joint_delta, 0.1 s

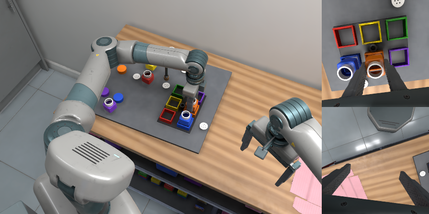R joints 112 32 -90 112 -68 94 -99, 510 -115 1098, 0 0 -100, 0 100 0, 128. L joints 75 48 -75 106 81 -96 -5, 591 282 874, 0 0 -100, 87 50 0, 43. Torso joints 663. Base. Camera 68 -253 1958, 31 46 -83, 81 -59 -2

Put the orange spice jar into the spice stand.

L491499497497492508497494 B500500500
